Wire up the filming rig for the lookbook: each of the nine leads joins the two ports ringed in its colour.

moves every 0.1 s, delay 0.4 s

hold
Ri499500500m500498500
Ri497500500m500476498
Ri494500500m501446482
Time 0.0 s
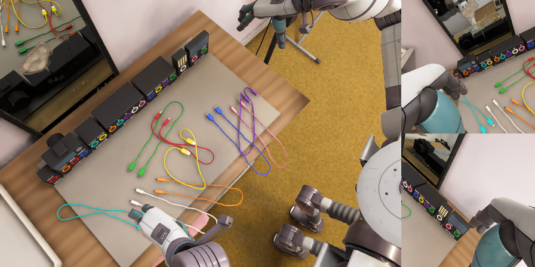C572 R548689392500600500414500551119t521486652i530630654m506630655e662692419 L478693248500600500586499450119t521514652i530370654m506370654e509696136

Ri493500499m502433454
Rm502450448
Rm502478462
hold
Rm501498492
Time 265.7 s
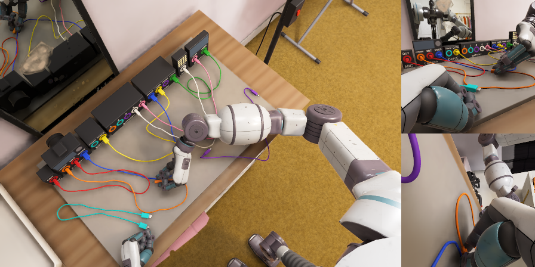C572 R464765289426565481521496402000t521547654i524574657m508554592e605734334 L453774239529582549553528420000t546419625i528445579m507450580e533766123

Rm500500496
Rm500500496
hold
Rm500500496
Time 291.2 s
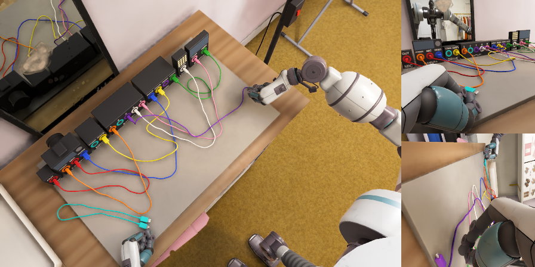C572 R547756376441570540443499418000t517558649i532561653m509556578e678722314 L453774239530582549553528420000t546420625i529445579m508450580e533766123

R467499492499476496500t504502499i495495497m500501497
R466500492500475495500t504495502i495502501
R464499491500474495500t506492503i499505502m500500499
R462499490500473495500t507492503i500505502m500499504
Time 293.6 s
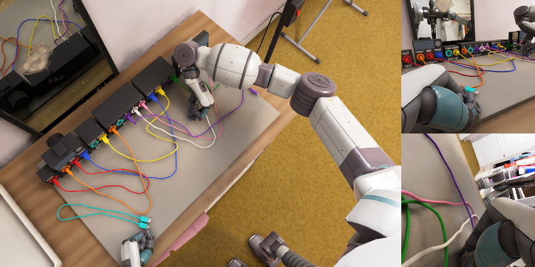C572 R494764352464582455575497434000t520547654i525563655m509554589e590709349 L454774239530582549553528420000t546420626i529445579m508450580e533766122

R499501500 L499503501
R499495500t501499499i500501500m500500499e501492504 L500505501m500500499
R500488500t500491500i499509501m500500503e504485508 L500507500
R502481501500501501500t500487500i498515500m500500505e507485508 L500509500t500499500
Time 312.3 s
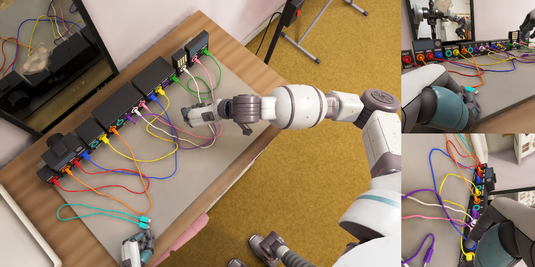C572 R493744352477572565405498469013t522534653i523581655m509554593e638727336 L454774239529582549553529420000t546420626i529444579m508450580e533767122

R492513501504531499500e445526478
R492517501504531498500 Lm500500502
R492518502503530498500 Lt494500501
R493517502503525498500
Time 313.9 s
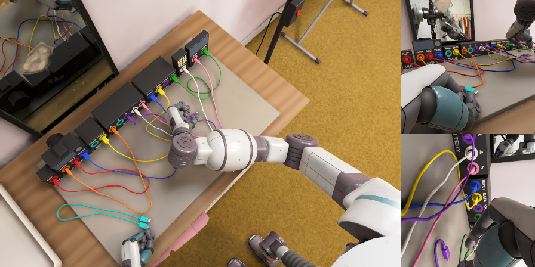C572 R491756353552564556428498569013t522534653i523581655m509554593e590752314 L454774239529582549553529420000t546420626i529444579m508450580e533767122

R498503501t500501500i500498500
R498507501t500502499i500497499 Lm500501502
R497511500499499500500t501508498i501491498m500500498
R497514500t500501500i500498500m499500500e505501500
R498516500500499500500t500506499i501494499m500500499
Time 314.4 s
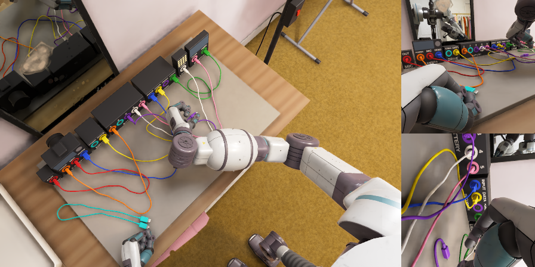C572 R492756353552564556428498569013t522534653i523581655m509554593e590752314 L454774239529582549553528420000t546420625i529444579m507450580e533767122

R498516500t500511497i501489496m500500496 Lt495500501
R498515500t499499501i499503501m500500501
R498512500i499507502
R498510500i498511503
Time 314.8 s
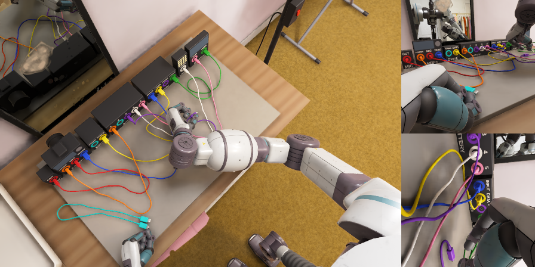C572 R491760353551565557427498569006t522539652i524576654m508554592e592753313 L454774239529582549553528420000t546420625i529444579m507450580e533767122

R498507501 Lt495499501
hold
hold
R498504501t500505500i500498500
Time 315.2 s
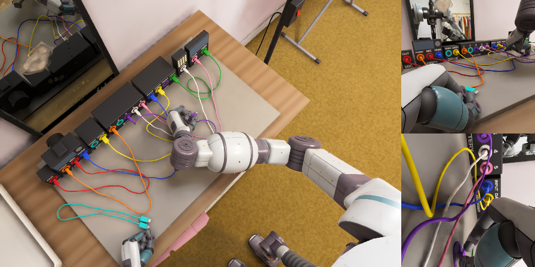C572 R491765353551564557427498568005t521539653i524577655m509554593e593754312 L454774239529582549553528420000t546420625i529444579m507450580e533767122

Rt501506500i501496500
R498503501t501506500
Rt501505500i501495500
Rt500505500i501494500
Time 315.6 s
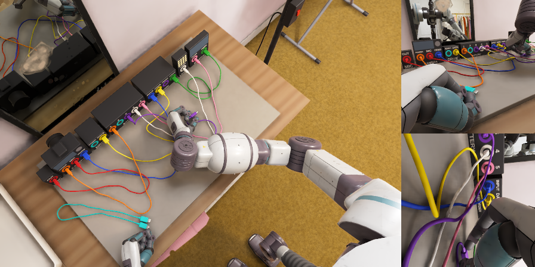C572 R491765353551564557427497568006t521539653i524577655m508554593e593754312 L454774239529582548553528420000t546419626i529444579m507450580e533767122

Rt500505500i501494500
R499504501t500504498i501494498
Rt501512495i502486494m500500497 Lt495500500
Rt503521492i504478491m500499496 Lm500501501
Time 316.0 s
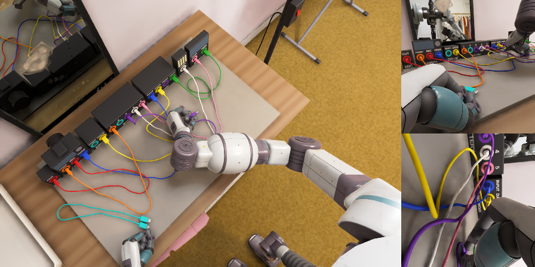C572 R491765353551564557427497568000t521545654i524575656m508554593e593754312 L454774239529582548553528420000t546419626i529444579m507450580e533767122

Rt503521492i505475490
Rm500500496
R499503500m500500496
R499499499m500500496
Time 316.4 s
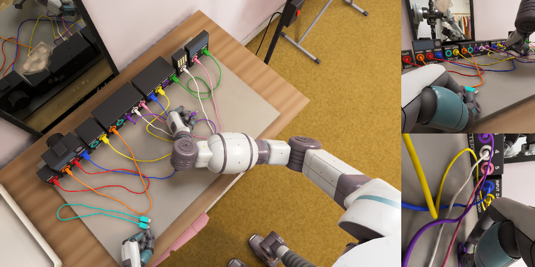C572 R491765353551564557427497568000t521548652i524574655m508554591e593754312 L454774239529582548553528420000t546420625i529444579m508450580e533767122

R499493499t504518493i502475490m500500496
R499488500
R499486501t505513496i500482494m500500496 Lt495499501m500500502
R499492501499500499500t504507498i499489496m500500496
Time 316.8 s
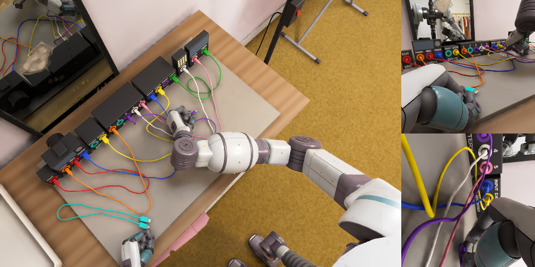C572 R491765353551564557427497568000t520549652i527573655m508553586e593754312 L454774239529582549553528420000t546420625i529444579m508450580e533767122

R498498501t505508498
Ri500490496m500501498
Rt504511497m500502499
Ri501491498m500502499
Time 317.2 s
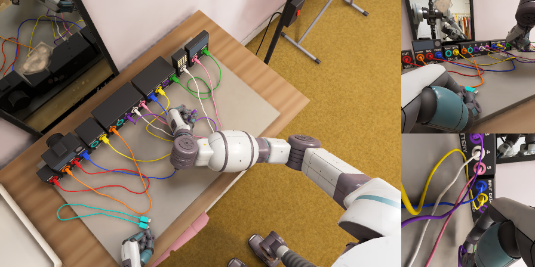C572 R492759353551565557427498568000t520547653i525572655m509554581e592753313 L454774239529582549553529420000t546420625i529444579m508450580e533767122

hold
R498502500 Lm500500501
Lt494499500
hold
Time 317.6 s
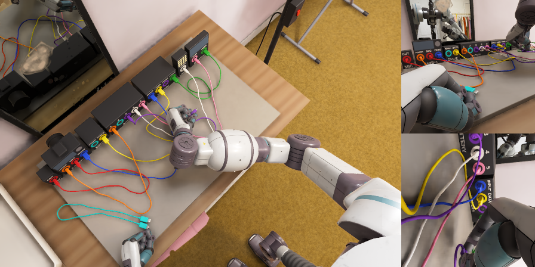C572 R491759353551565557427498568000t523546653i524572655m509555579e591753313 L454774239529582549553529420000t546419626i529444579m508450580e533767122

Rt501510497i502490496
hold
hold
hold
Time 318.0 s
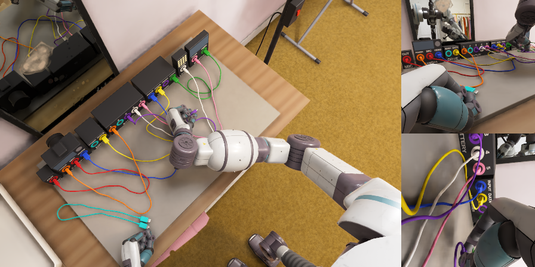C572 R491759353551565557427498568000t523546653i524573655m509556579e591753313 L454774239529582549553529420000t546419626i529444579m508450580e533767122

R497497501500497500500
R497492502500494500500 Lm500501502
R497485503500489500500e513492513
R497480505500484500500e520488518
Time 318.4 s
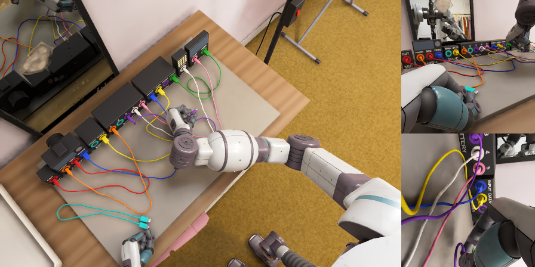C572 R491759353551565557427498568000t523546653i524572655m509556579e591753313 L454774239529582549553529420000t546419625i529444579m508450580e533767122

R497477507500479500500t501511497i501489497e528485522
R497476508499475500500t501514496i502487496
R496482509499472500500t501516495i502484495
R496489510500471500500t502518493i503482493
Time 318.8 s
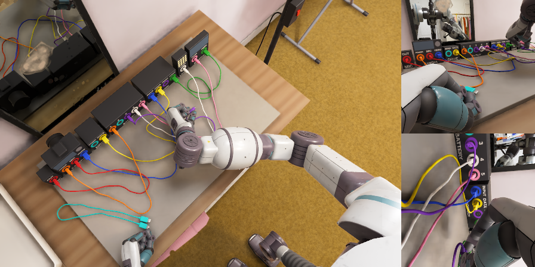C572 R490753354541565564417498556000t523546653i524572655m509556579e597750318 L454774239529582549553529420000t546420626i529444579m508450580e533767122

R497496510500470500500t502520492i503480492
R497500511499470501500t503522491i504478491
R497502512498470501500
R496502512499470500500
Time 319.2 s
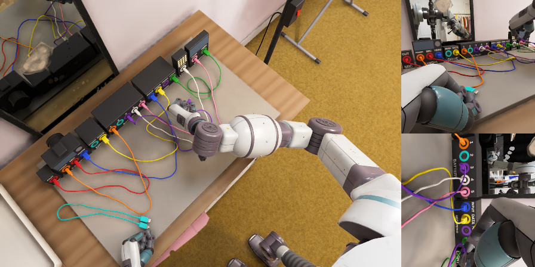C572 R488745358514564575402498520000t522547653i524572655m509556579e612742328 L454774239529582549553529420000t546419625i529444579m508450580e533767122

R496504513499470500500
R496506513498471501500
R497507513498474501500
R497507512499477500500 Lm499501501
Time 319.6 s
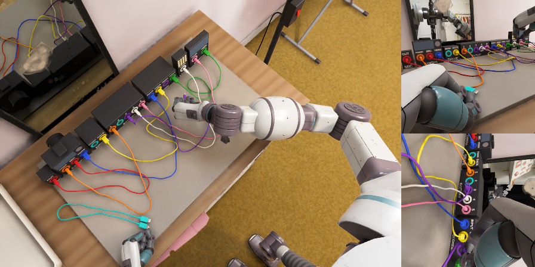C572 R485745362481564574403498476000t522547653i524572655m509556579e631728337 L454774239529582549553529420000t546419625i529444579m508450580e533767122

R495508513499480500500
R489512517499485501500
R484516521499491500500 Lt495500500
R481518519499495500500t502518494i503482494e481497507
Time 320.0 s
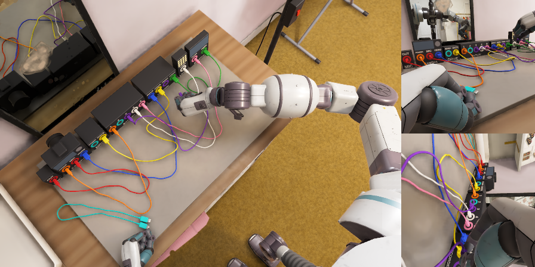C572 R483747365454565561419498442000t522547653i524572655m509556579e640709346 L454774239529582549553529420000t546419625i529444579m508450580e533767122

R483516516t502511497i502489497m500500499
R488515511t501510497i501490497
R493512506t501510497 Lt495499500m500500502
R496507503
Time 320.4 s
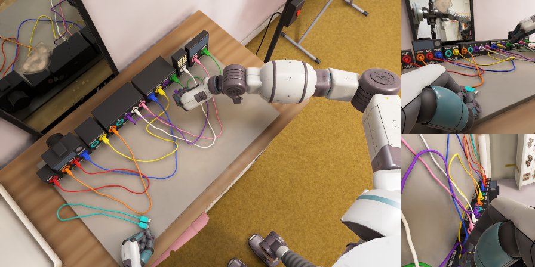C572 R478753372445565553429497430000t522547653i524572655m509556579e635703351 L454774239529582548553528420000t546420625i529444579m507450580e533767122

hold
Rm500500501
hold
R498502501t502513496i502487496 Lt495499500
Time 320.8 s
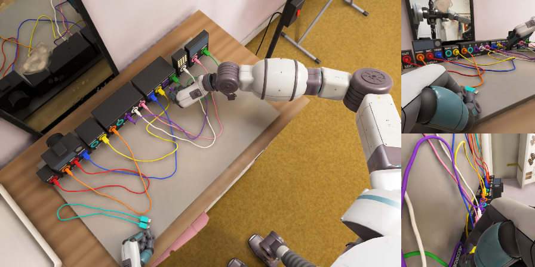C572 R475757376445565552429496429000t522546653i524572655m509556578e631705351 L454774239529582548553528420000t546420625i529444579m507450580e533767122

R496501504501499500500t502516494i503484494
R495500507502498501500 Lt495498500m500500502
R494499508502497502500t502517494i503483494
R494500507502497502500
R494501506
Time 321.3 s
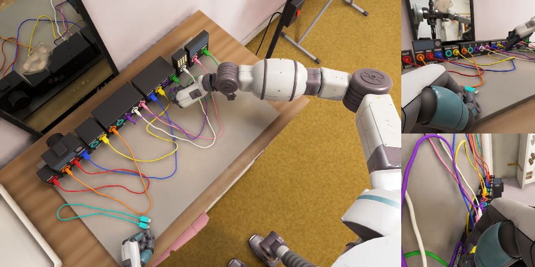C572 R474757376444564552430497429000t522546653i524572655m509556579e631705351 L454774239529582549553528420000t546420625i529444579m507450580e533767122

R494502506
R493502506
R493502506 Lm500501502
R494502506
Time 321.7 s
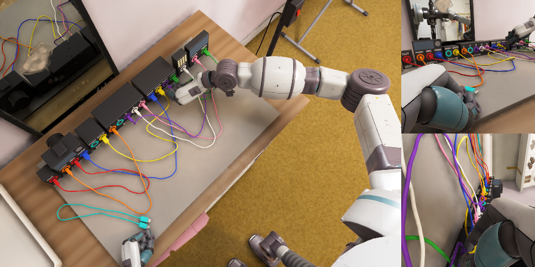C572 R472756379441562552432497427000t522546653i525572655m509556579e629706351 L454774239529582549553529420000t546419625i529444579m508450580e533767122

R493503508t503519493i503481493
R492504509t503523491i503477491
R493504509t504527490i505474489 Lt495499500
R494503508t504529488i506470487
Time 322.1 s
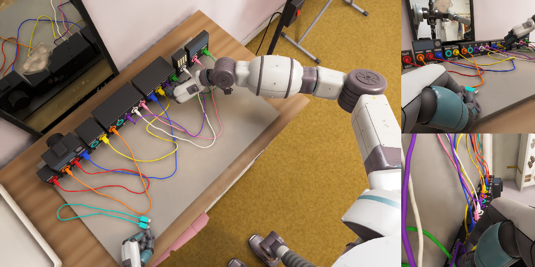C572 R471756381441562552432497426000t522546653i525572655m509556579e627706351 L454774239529582549553529420000t546419625i529444579m508450580e533767122

Rt504532486i507466484
Rt503534484i507464482
hold
R495503506t502523491i504476490 Lm500501501
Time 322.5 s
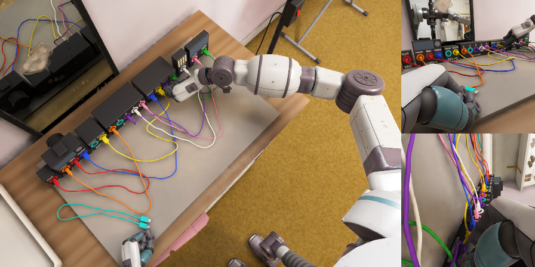C572 R470756382441562552433497426000t523548652i524572655m509556579e626707351 L454774239529582549553529420000t546419625i529444579m508450580e532767122

R496503504t500505498i500494498
R498502502t500499500i500501500
R497502501
R497500501t500499500
R498494501i500500499
R499486500t500497500i499503500
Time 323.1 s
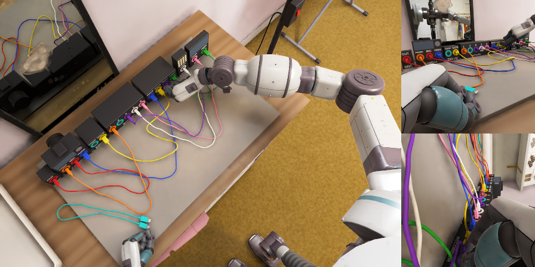C572 R470756382441562552432497426000t522547652i524574655m509556579e626707351 L454774239529582549553529420000t546419625i529444579m508450580e533767122

R501480498t500492500i499508500m500498504e505487505
R503477494t499489500i499509500m500499504
R509476487i499506500m500499509
R511479477499499500500m500501506
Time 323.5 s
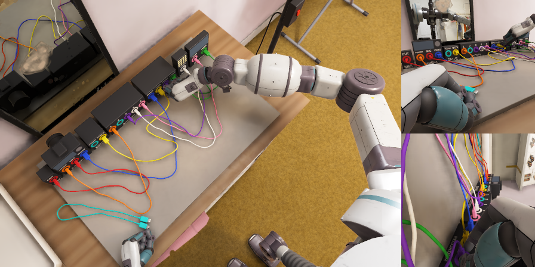C572 R470753382441561552432497427000t523545653i524574655m509556579e627705351 L454774239529582549553529420000t546419625i529444579m508450580e533767122

R504489462499496499500m500500504
R494500449500494499500t500499501m500500503
R486507442500493499500m500500503
R483507440499492499500
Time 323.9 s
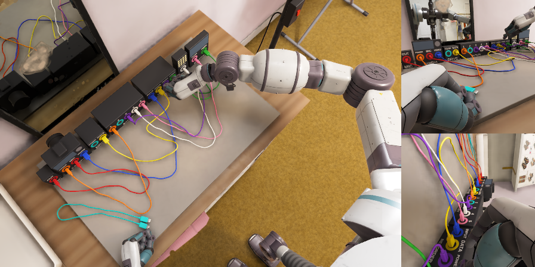C572 R474743376441562552432497426013t522535653i523583655m509554587e633700353 L454774239529582549553529420000t546419625i529444579m508450580e533767122

R483506439499492499500m500500503e484511498
R483505438499492499500
R483503438499492500500m500500502 Lm500501502
R483503438499492500500
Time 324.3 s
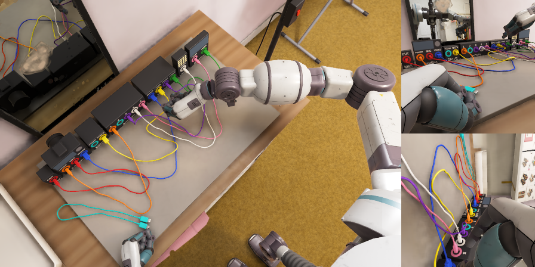C572 R470743352437562546440497420015t521534653i523583655m509554590e630703352 L454774239529582549553529420000t546419625i529444579m508450580e533767122

R483502439500492499500m500500501
R483501439500492499500
R483502439499492499500
R483504439499492499500
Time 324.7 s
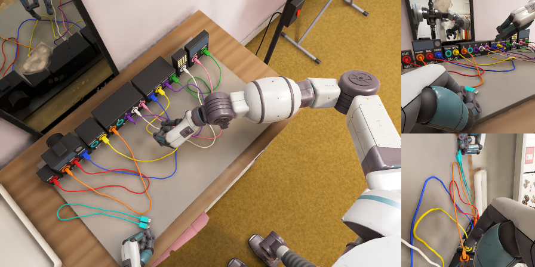C572 R463744324432563538449497414015t521534654i523583655m509554592e621710350 L454774239529582549553529420000t546419625i529444579m508450580e533767122

R483508440499492499500
R484512441499492499500
R485518443499492499500
R485520447500493500500
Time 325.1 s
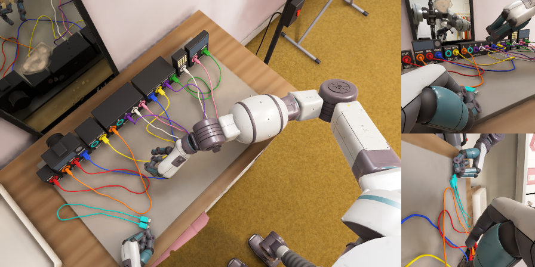C572 R456745297429564529460497409015t521534654i523583655m509554593e607718346 L454774239529582548553528420000t546419625i529444579m508450580e533767122

R487519455500494500500 Lm500500501
R490515464499495499500
R493512476499497499500
R495508486500498500500
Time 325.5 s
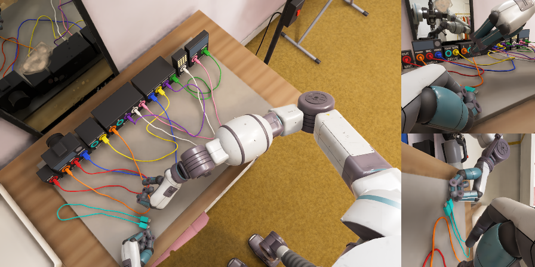C572 R450751272426564521470497405015t521534654i523583655m509554593e594728339 L454774239529582548553528420000t546419625i529444579m508450580e533767122

R497504494
hold
R498501501
hold
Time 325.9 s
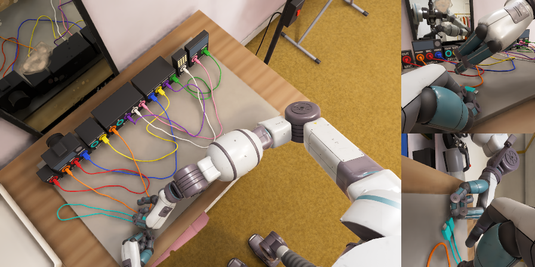C572 R447756260426565517475497403015t521534654i523583655m509554593e587732334 L454774239529582549553529420000t546419625i529444579m508450580e533767122

R498503500500500499500
R498506500503500498500
R497510500506500498500
R497512499507500499500
R497513499505500499500
R498513500503500499500
